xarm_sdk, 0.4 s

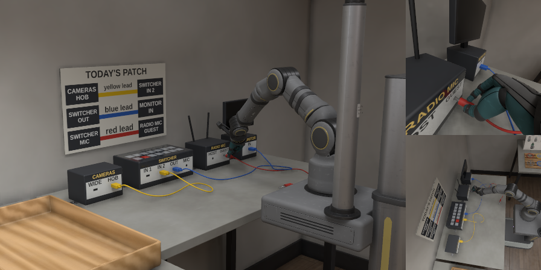R 636 -233 53, 56 4 -83, 5 -100 -1, 0, tips 12 30 104, 15 48 105, 5 38 52. Base. Camera -601 1242 522, 67 -71 -20, -73 -69 0
arm.set_servo_cartesian([635.5, -232.6, 52.8, -179.2, -34.0, 2.2])
arm.set_gripper_position(4)
arm.move_thumb(12.5, 29.9, 103.7)
arm.move_index(15.3, 48.1, 104.8)
arm.move_middle(5.4, 37.6, 52.4)
base.move(0.0, 0.0, 0.0)

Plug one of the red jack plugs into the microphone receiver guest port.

arm.set_servo_cartesian([635.6, -232.7, 53.6, -179.2, -34.0, 2.4])
arm.set_gripper_position(0)
arm.move_thumb(11.8, 29.6, 103.8)
arm.move_index(13.5, 47.9, 104.6)
arm.move_middle(5.3, 37.9, 53.0)
